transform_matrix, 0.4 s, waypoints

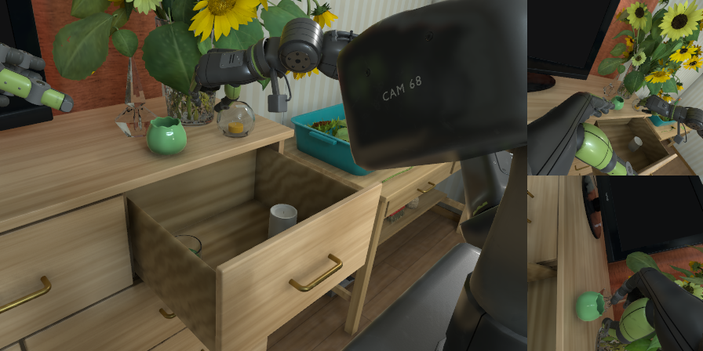R 611 -221 1251, 61 -20 -77, 58 77 27, 14, tips 15 26 125, 15 65 126, 6 44 74, -10 40 66, -21 39 59. L 438 106 1377, -10 -90 -42, -99 12 -3, 96, tips 15 12 123, 21 -106 124, 4 -106 125, -13 -107 122, -28 -104 102. Camera 10 228 1494, 62 -63 -46, -69 -72 6
right matrix: -0.537 0.583 0.610 0.611 0.610 0.768 -0.196 -0.221 -0.583 0.267 -0.768 1.251; gripper: 0.014; thumb: 0.015 0.026 0.125; index: 0.015 0.065 0.126; middle: 0.006 0.044 0.074; ring: -0.010 0.040 0.066; little: -0.021 0.039 0.059
left matrix: -0.079 -0.992 -0.099 0.438 -0.413 0.122 -0.902 0.106 0.907 -0.030 -0.419 1.377; gripper: 0.096; thumb: 0.015 0.012 0.123; index: 0.021 -0.106 0.124; middle: 0.004 -0.106 0.125; ring: -0.013 -0.107 0.122; little: -0.028 -0.104 0.102

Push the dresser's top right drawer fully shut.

right matrix: -0.524 0.471 0.710 0.541 0.708 0.704 0.055 -0.227 -0.474 0.531 -0.702 1.254; gripper: 0.001; thumb: 0.015 0.034 0.125; index: 0.016 0.054 0.126; ring: -0.010 0.040 0.065
left matrix: -0.079 -0.992 -0.098 0.439 -0.413 0.122 -0.902 0.106 0.907 -0.031 -0.420 1.376
